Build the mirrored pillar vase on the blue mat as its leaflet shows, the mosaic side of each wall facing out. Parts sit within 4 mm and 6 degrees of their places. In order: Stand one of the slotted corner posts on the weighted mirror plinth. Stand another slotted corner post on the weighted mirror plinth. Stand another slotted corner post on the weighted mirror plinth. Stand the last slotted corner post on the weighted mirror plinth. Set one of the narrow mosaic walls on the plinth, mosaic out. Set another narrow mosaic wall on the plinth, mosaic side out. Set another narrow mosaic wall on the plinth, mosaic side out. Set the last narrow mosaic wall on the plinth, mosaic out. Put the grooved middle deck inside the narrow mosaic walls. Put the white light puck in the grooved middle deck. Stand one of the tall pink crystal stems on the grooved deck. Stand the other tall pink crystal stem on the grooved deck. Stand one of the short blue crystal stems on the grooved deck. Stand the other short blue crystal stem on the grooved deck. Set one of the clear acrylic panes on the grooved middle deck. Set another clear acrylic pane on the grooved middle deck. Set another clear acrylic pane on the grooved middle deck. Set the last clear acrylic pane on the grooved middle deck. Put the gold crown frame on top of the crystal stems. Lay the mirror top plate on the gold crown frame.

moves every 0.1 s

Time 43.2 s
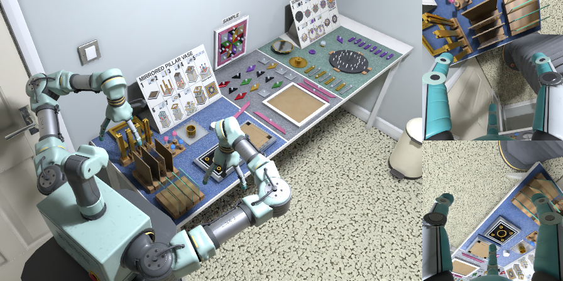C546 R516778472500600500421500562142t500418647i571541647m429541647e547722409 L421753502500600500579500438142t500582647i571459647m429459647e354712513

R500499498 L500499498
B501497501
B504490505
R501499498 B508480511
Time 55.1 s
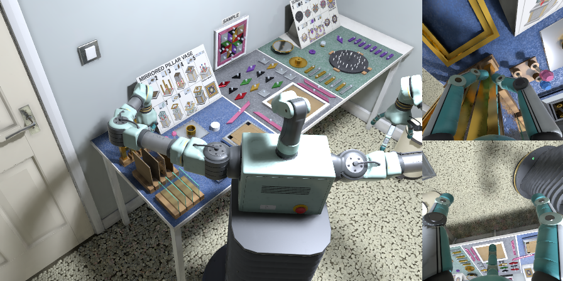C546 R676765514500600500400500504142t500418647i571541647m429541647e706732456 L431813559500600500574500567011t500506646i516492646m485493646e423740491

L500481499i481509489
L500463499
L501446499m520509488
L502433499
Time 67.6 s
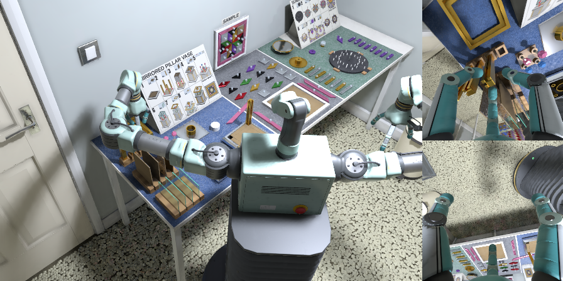C546 R676765514500600500400500504142t500418647i571541647m429541647e706732456 L423793552500600500573500568040t500528647i524486646m476486647e419734482

L500554499
L500545499
L500535498
L500527498
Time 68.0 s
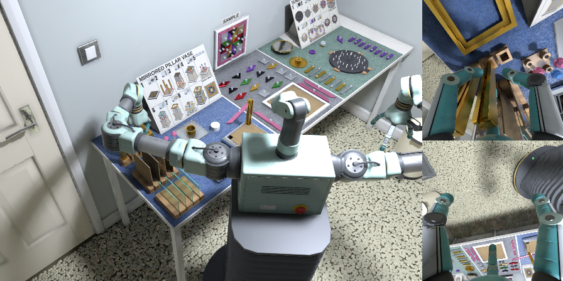C546 R676765514500600500400500504142t500418647i571541647m429541647e706732456 L422808552500600500573500568040t500528647i524486646m476486647e420737483

L500517498
L501509499
hold
hold
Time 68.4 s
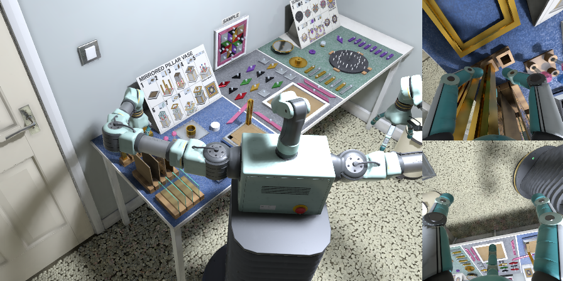C546 R676765514500600500400500504142t500418647i571541647m429541647e706732456 L423813552500600500573500569040t500528647i524486646m476486647e420739483

hold
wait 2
Lt500496500i497502500m504502500
Lt500495500i496502500m505503500
Lt500495500
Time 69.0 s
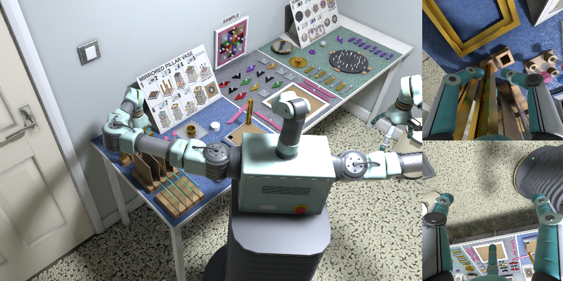C546 R676765514500600500400500504142t500418647i571541647m429541647e706732456 L423813552500600500573500569033t500524647i522487646m479488647e420739483

Lt500495500i496502500m505503500
Lt500495500i496502500m505503500
Lt500495500m505503500
Lt500495500i496502500m505503500
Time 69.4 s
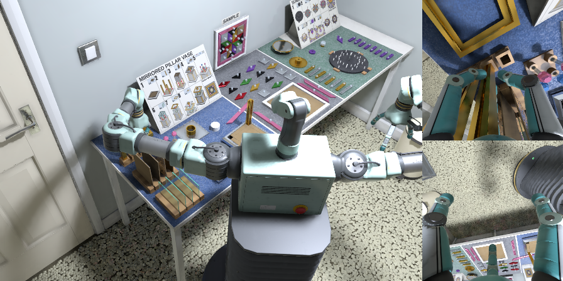C546 R676765514500600500400500504142t500418647i571541647m429541647e706732456 L423813552500600500573500569023t500518647i518489646m483491647e420739483

Lt500495500i496502500m501500499
Lt500495500i496502500
Lt500495500i501500500m500500499
Lt500495500
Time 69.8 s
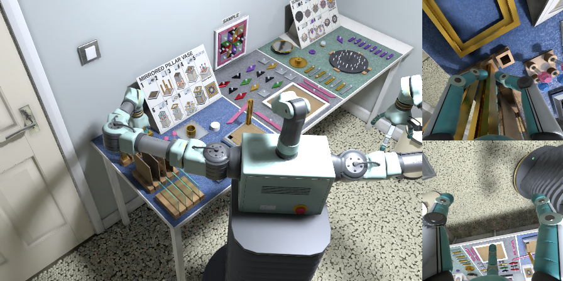C546 R676765514500600500400500504142t500418647i571541647m429541647e706732456 L423813552500600500573500569019t500512647i517490647m483491647e420739483

Lt500495500m501500500
Lt500495500
Lt500495500
Lt500499499i498501499m503501499
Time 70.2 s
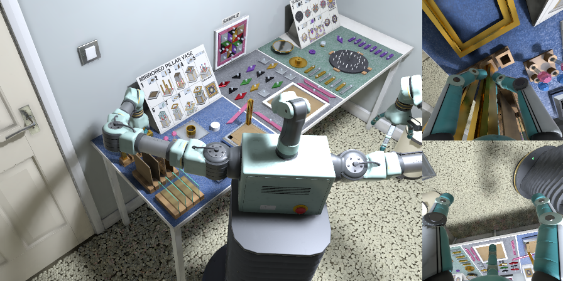C546 R676765514500600500400500504142t500418647i571541647m429541647e706732456 L423813552500600500573500568014t500507646i517491646m484491647e420739483

Lt500495497i491505497m509505496
Lt500494496i490506496m511506495
Lt500493496i490505496
L500497499t500492495i489505494m512506493
L500488499t500491494i487506493m514507492
L500475499t500491495
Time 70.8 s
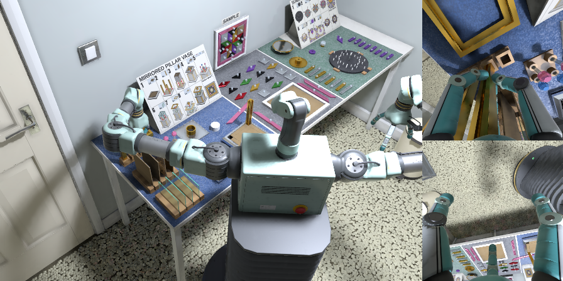C546 R676765514500600500400500504142t500418647i571541647m429541647e706732456 L423812552500600500573500569011t500506645i516492646m485492646e420739483

L500456499500502500500m513507493
L500441499500505500500
L502432499500511500500t500490494i486508492m515508491
L506432499500517500500t500488493i484509491m517509490
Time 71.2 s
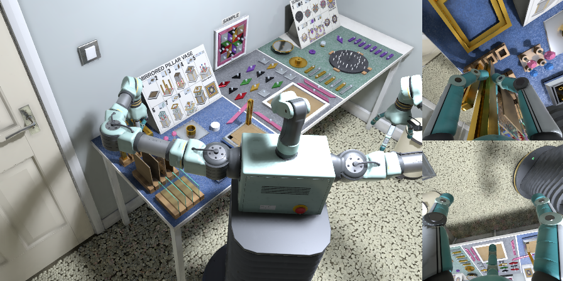C546 R676765514500600500400500504142t500418647i571541647m429541647e706732456 L423796552500600500577500564011t500506645i516492646m485492646e419735481

L522446498500520500500t500487492i482510489m519510489
L540465497500521500500i482509489e502488504
L557484496500522500500e503492508
L567497495500523500500m518510489e505493513
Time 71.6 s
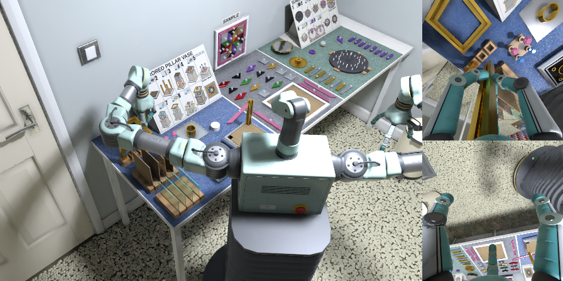C546 R676765514500600500400500504142t500418647i571541647m429541647e706732456 L434785551500600501589500545011t500506645i515493645m485492646e420732482

L572505494500523500500
L574508493500523500500
L575509493500523500500
L575510493499523499500
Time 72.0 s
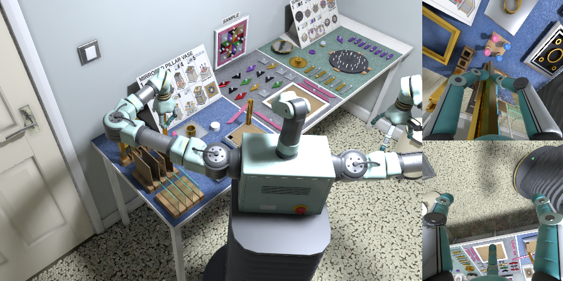C546 R676765514500600500400500504142t500418647i571541647m429541647e706732456 L456788550499600501597501522011t500506645i515493645m485492646e422730487

L576510494499523499500
L576510494500523499500
L576510494500523499500
L576511493500523499500
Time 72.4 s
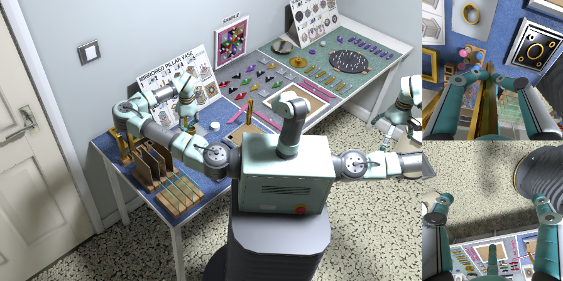C546 R676765514500600500400500504142t500418647i571541647m429541647e706732456 L479791549499600500600501499011t500506645i515493645m485492646e427730499

L575510493500523499500
L575510494500523500500
L575510494500523500500
L575510494500523500500
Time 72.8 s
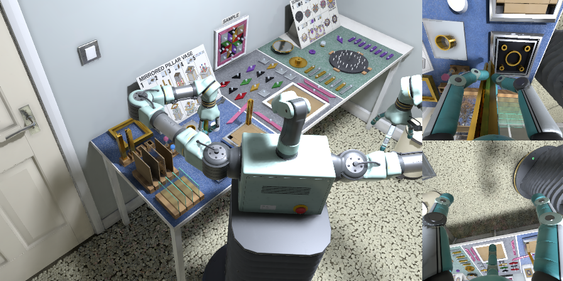C546 R676765514500600500400500504142t500418647i571541647m429541647e706732456 L502795547499600500597501475011t500506645i515493645m485492646e438730514

L575510494500523499500
L575510493500523499500
L575510494500523499500
L574511494500523499500
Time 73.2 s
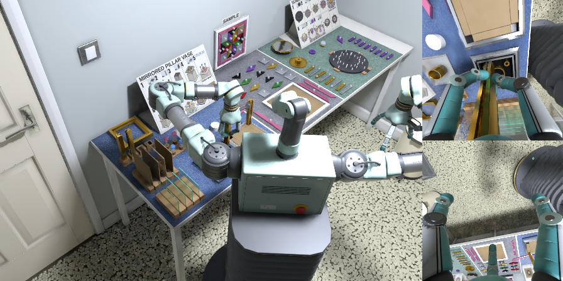C546 R676765514500600500400500504142t500418647i571541647m429541647e706732456 L525798546499600500588501452011t500506645i515493645m485492646e454732529

L572510494500523499500t500488493i481509489m518511489
L568509494500521499500
L558508494500518499500
L545506495500514500500
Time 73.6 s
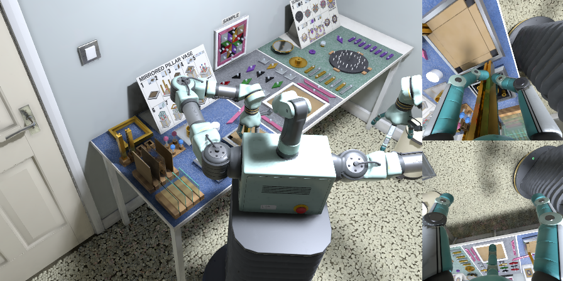C546 R676765514500600500400500504142t500418647i571541647m429541647e706732456 L543801545500600500577500436011t500506645i515493645m485493646e474733540

L529503497501509500500
L515501498
hold
L501499499500501499500
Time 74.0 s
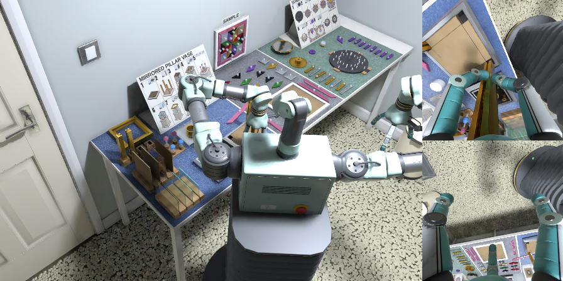C546 R676765514500600500400500504142t500418647i571541647m429541647e706732456 L551802544499600500572501430011t500506645i515493645m485493646e481733542

hold
hold
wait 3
L498499499
L497499499
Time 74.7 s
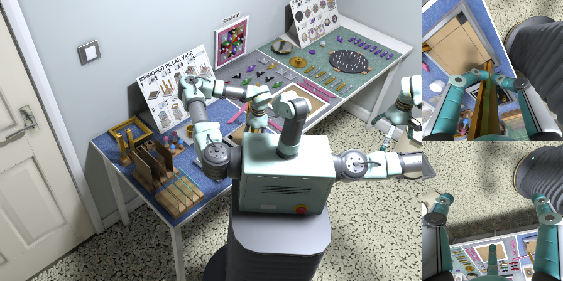C546 R676765514500600500400500504142t500418647i571541647m429541647e706732456 L551802544500600500571500430011t500506645i515493645m485493646e481734542

hold
hold
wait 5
L500503498500498500500t500489494
L500507498500497500500
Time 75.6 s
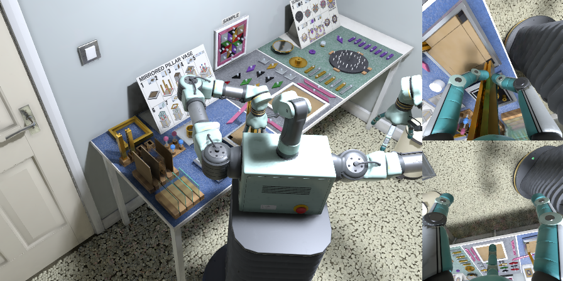C546 R676765514500600500400500504142t500418647i571541647m429541647e706732456 L550802544500600500571500430011t500506645i515493645m485493646e481734542

L500511498
L500513498
L499514498
L499515498
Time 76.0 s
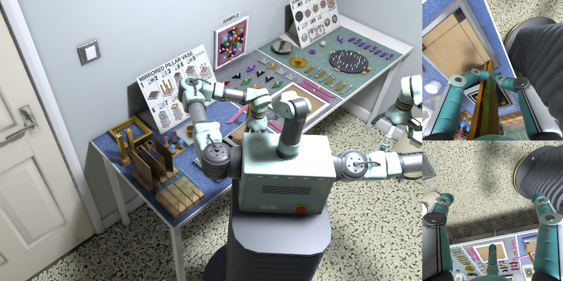C546 R676765514500600500400500504142t500418647i571541647m429541647e706732456 L551806544500600500573500432011t500506645i515493645m485493646e481737542

L499516499
L499517499
L499513499
hold
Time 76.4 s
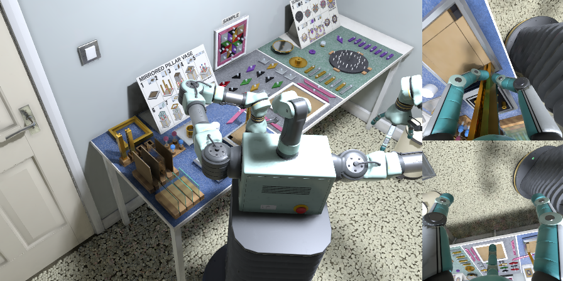C546 R676765514500600500400500504142t500418647i571541647m429541647e706732456 L551811544500600500573500432011t500506645i515493645m485493646e481740542

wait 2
Lt500494497i487506493m513508493
hold
Lt500495498i490505495m510506495
Lt500498499i496502498m504502498
Lt500500499i501500500m500499500
Lt500502500i502499500m498499500
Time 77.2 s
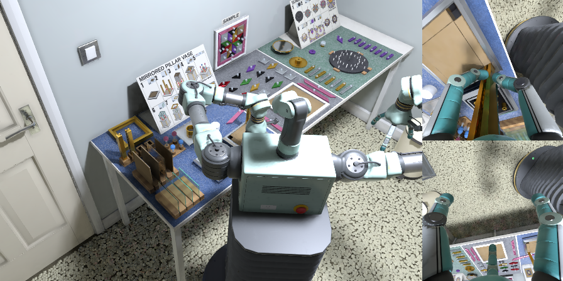C546 R676765514500600500400500504142t500418647i571541647m429541647e706732456 L551812544500600500573500432014t500508646i517492646m484492646e481740542

Lt500503500i502498500m498499500
Lt500504500i503498500m497498500
Lt500517500i510493500m490493500
Lt500517500m491494500
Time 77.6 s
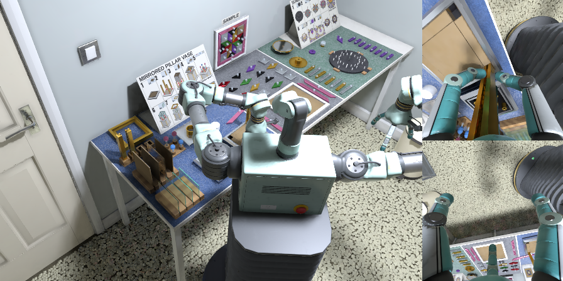C546 R676765514500600500400500504142t500418647i571541647m429541647e706732456 L551812544500600500573500432030t500518646i522488646m478488646e481740542

Li505496500m495496500
Li500500501m500499500
L499498499t500502501i498501501
L499488499
